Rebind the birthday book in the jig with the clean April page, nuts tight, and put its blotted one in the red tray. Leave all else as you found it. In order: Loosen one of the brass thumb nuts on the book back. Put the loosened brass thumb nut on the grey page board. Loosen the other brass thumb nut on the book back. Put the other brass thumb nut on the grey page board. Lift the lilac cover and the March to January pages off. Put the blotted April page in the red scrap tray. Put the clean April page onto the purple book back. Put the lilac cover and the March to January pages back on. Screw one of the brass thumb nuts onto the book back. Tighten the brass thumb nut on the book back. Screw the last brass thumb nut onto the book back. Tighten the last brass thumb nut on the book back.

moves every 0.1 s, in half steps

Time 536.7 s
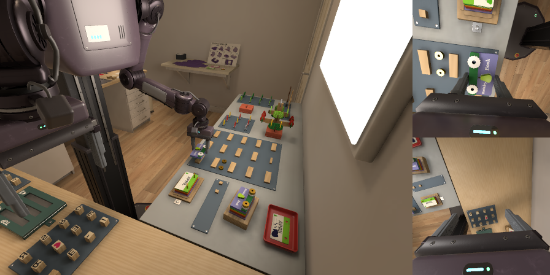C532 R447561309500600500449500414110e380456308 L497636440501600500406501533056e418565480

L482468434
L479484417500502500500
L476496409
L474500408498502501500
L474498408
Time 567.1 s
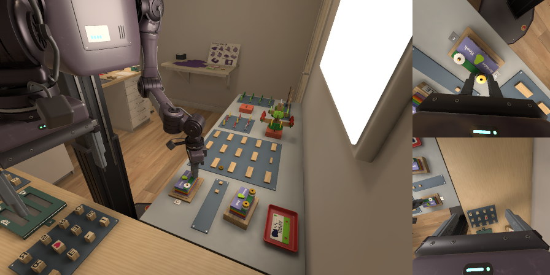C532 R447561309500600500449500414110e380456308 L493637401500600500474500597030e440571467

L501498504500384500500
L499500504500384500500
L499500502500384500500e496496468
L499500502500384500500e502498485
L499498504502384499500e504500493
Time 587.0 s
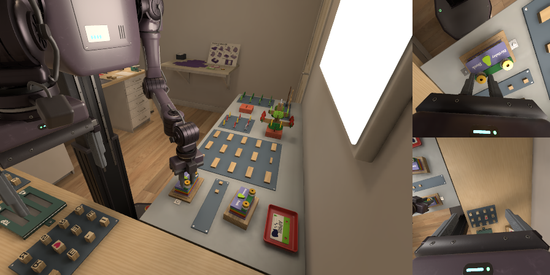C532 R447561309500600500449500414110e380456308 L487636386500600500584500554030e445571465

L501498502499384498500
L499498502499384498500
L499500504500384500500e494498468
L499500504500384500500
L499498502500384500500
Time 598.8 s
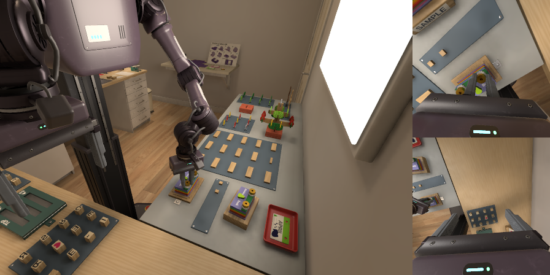C532 R447561309500600500449500414110e380456308 L487637386500600500409500458023e485559461

L501498502500502500500
L501498502499492498500
L499498502498450499500e477514501
L499498502498406501500
L499498502500386500500
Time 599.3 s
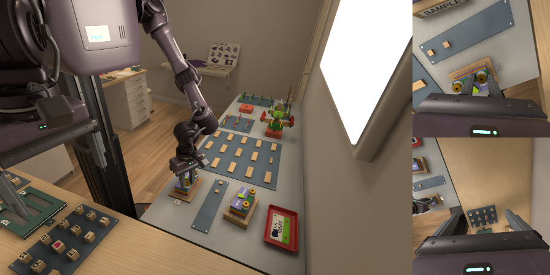C532 R447561309500600500449500414110e380456308 L487637386500600500429500429030e480562462

L499498502500382500500e446524495
L499500502500382500500
L499500502500384500500e423528501
L501498502499384498500
L499498504499382498500
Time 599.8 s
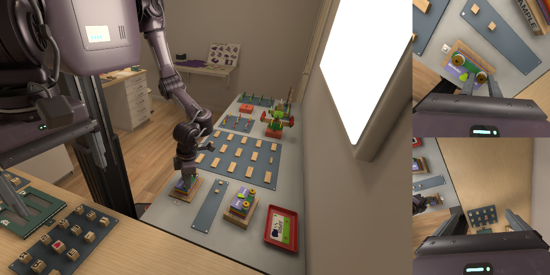C532 R447561309500600500449500414110e380456308 L487637386500600500533500406030e462569462

L501498502499384498500
L499500502500384500500
L499498502500384500500
L501498502499384498500
L501498502499384498500
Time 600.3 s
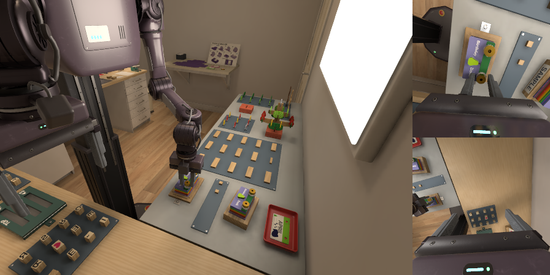C532 R447561309500600500449500414110e380456308 L487637386500600500599500489030e451570465

L499500502498384501500
L498498501498384499500
L499498502499384498500
L501500504500384500500
L499500502500384500500
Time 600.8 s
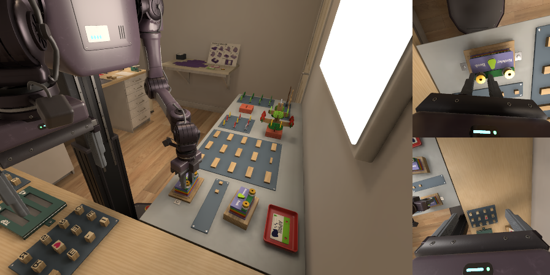C532 R447561309500600500449500414110e380456308 L487637386500600500553500585030e446571467

L499498502500384500500
L501498502500384500500
L501500502499384498500
L501500502499384498500
L501498502500382500500
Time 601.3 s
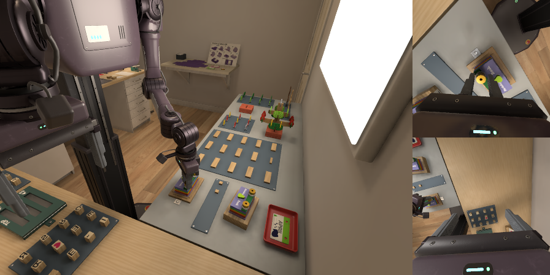C532 R447561309500600500449500414110e380456308 L487637386500600500446500584030e444571464

L499498502500384500500
L499498502500384500500
L499500504500384500500e494496475
L501500502500384500500
L501500504500392500483
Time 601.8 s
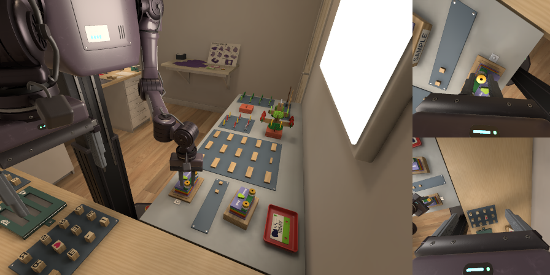C532 R447561309500600500449500414110e380456308 L487637386500600500401500488030e442570457

L499498502500434500500e499496482
L499498502501478498500
hold
L499498504500500500500
hold
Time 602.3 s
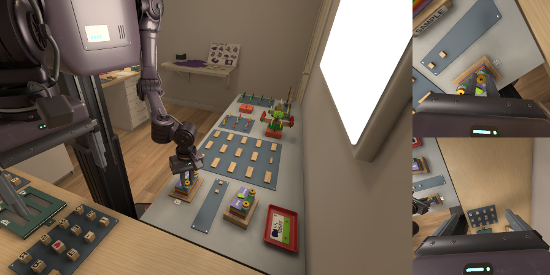C532 R447561309500600500449500414110e380456308 L487637386500600500409500459020e442569455

hold
hold
L501498502500548500500
L501498502500594500500
L499498502500608500500
L499498502500608500500
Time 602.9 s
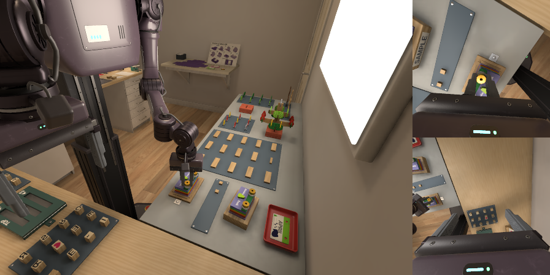C532 R447561309500600500449500414110e380456308 L487637386500600500401500514020e443570460

L499498502500608500500
L499498502500608500500
L499498502500608500500
L499498504500608500500
L501498504500608500500
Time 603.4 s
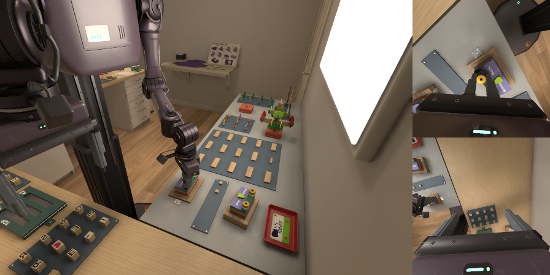C532 R447561309500600500449500414110e380456308 L487637386500600500462500593020e445571465

L501498502500608500500
L501498502500608500500
L499498502502608499500
L499498502502610499500
L499500502500608500500
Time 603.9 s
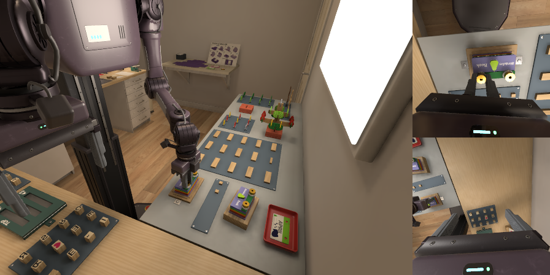C532 R447561309500600500449500414110e380456308 L487637386500600500561500579020e447571467

L501500502500608500500
L499498502500608500500
L501498502500608500500
L501500502499608498500
L501500502499608498500e536496487
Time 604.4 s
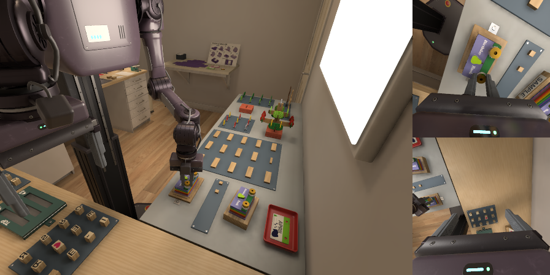C532 R447561309500600500449500414110e380456308 L487637386500600500599500487020e451570465

L499500502500608500500
L499500502500608500500
L499498502499608498500
L499498502499608498500
L501500502500608500500
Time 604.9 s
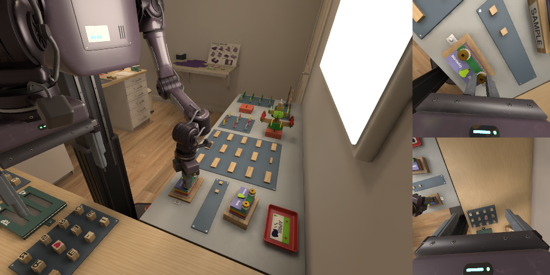C532 R447561309500600500449500414110e380456308 L487637386500600500548500412020e463568463

L501500502500608500500
L499498502500608500500
L499498502500608500500
L499500502500604500500
L499500502500580500500
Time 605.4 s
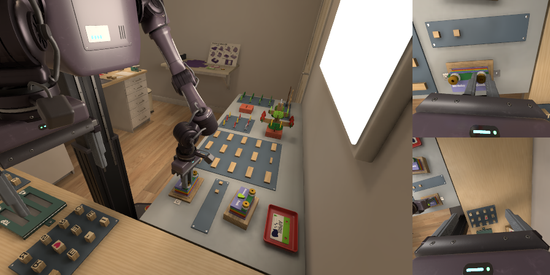C532 R447561309500600500449500414110e380456308 L487637386500600500441500419020e479562461

L499500504500556500500
L499500504500546500500e513492496
L499500502500544500500
L499500502500544500500
L499500502500544500500
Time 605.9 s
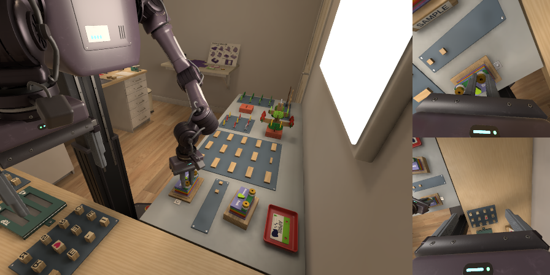C532 R447561309500600500449500414110e380456308 L487637386500600500410500456020e484559461

L499498502500544500500
L499498502500542500500
L501498502500528500500
hold
hold
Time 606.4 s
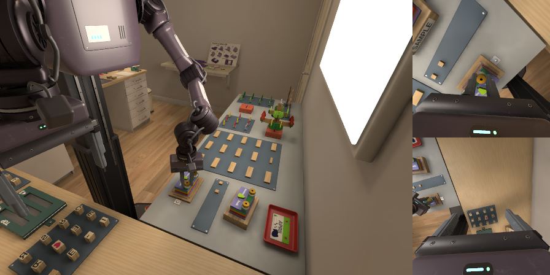C532 R447561309500600500449500414110e380456308 L487637386500600500402500482021e488557460

L499498502499500498510
L499498502500502500509
L501500502500502500500
hold
L499498502
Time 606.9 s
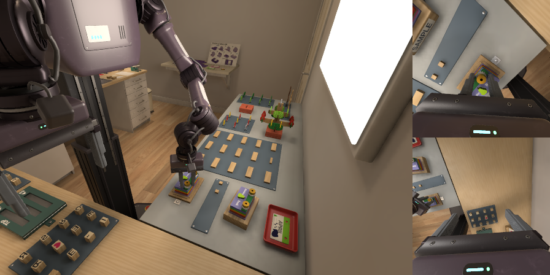C532 R447561309500600500449500414110e380456308 L487637386500600500401500483030e488557460

hold
hold
hold
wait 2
L499482504
L497464505498494501507
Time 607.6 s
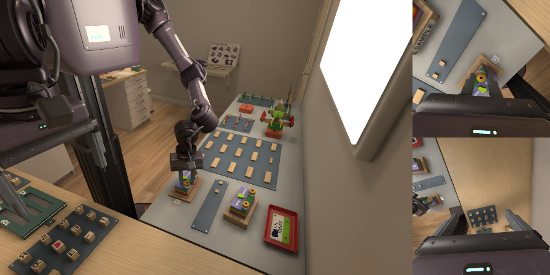C532 R447561309500600500449500414110e380456308 L487635386500600500401500483030e488557460

L491456505498476501500e527478494
L484456509500458500515e557452489
L481458514500448500500e565442486
L479464519501444502518e553446490
L478466517502446501500e540454488
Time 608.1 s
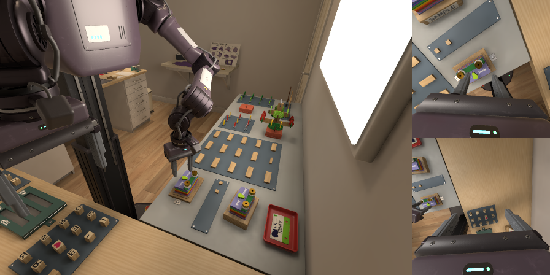C532 R447561308500600500449500414110e380456308 L482623389500600500418500443050e500546460

L481472514502454499500e529462487
L488484510500474500500e517478493
hold
L499498502
hold
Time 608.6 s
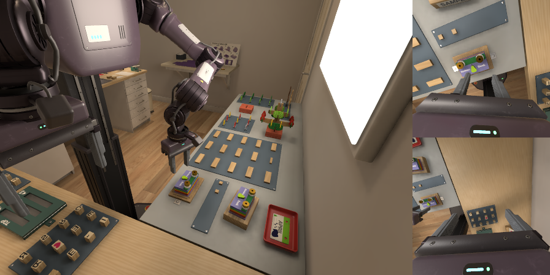C532 R447561309500600500449500414110e380456308 L480620390500600500428500430050e504541458

hold
hold
hold
hold
hold
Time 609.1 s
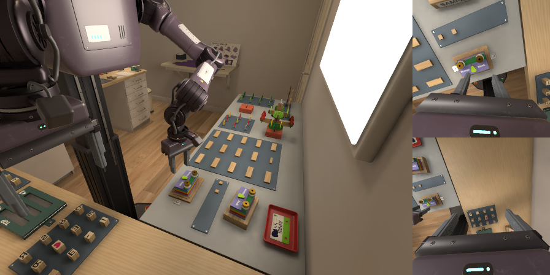C532 R447561309500600500449500414110e380456308 L480620390500600500428500431050e504541458

hold
hold
hold
hold
hold
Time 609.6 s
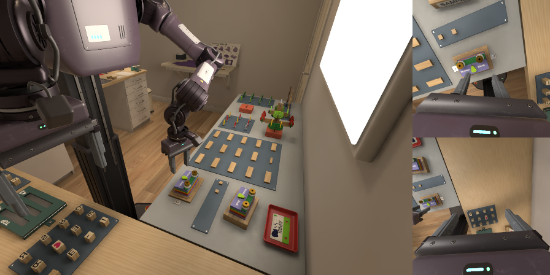C532 R447561309500600500449500414110e380456308 L480620390500600500428500431050e504541458

done
